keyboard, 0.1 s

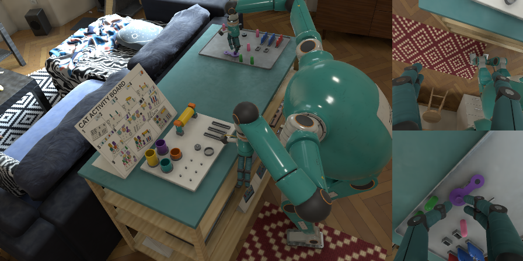R 59 1067 1602, 1 100 0, -33 0 95, 21, tips 0 -19 145, 12 19 147, -12 19 147. L 41 916 693, 0 100 0, 30 0 95, 126, tips 0 75 145, 12 -74 147, -12 -74 147. Base. Camera 1923, -11 72 69, 99 14 0

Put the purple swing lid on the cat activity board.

R> f5
